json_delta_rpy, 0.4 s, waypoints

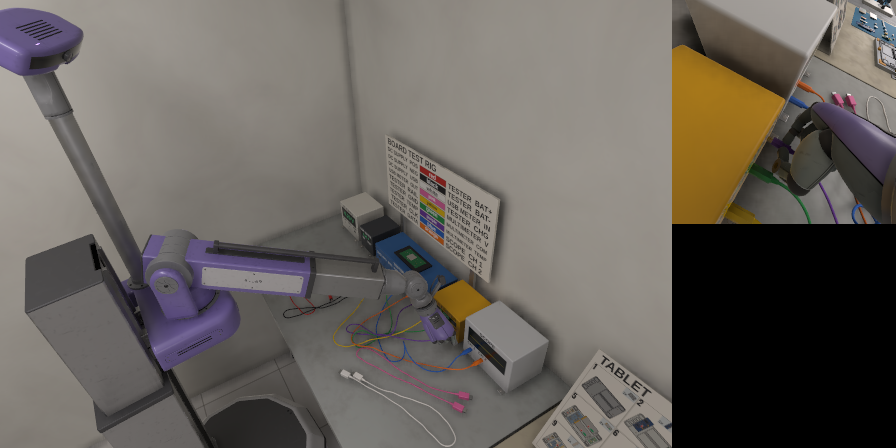R 673 -342 27, 31 23 -92, -6 -96 -26, 0, tips 18 38 104, 19 57 103, 7 32 70, -8 29 65, -17 31 57. Base. Camera 28 -969 1098, 38 73 -57, 84 -53 -12

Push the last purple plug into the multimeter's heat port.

{"arm": {"position": {"x": 5.2, "y": -0.5, "z": 0.7}, "rotation": {"roll": 0.0, "pitch": -0.3, "yaw": -1.0}, "thumb": {"thumb_x": 3.0, "thumb_y": 20.8, "thumb_z": -17.9}, "index": {"index_x": 4.0, "index_y": -16.2, "index_z": -11.1}, "middle": {"middle_x": -0.1, "middle_y": 0.0, "middle_z": -0.2}, "ring": {"ring_x": -0.4, "ring_y": 0.4, "ring_z": -0.9}, "little": {"little_x": 0.5, "little_y": 0.0, "little_z": 0.7}}, "base": {"forward": 0.2, "left": -0.1, "turn_left": 0.0}}
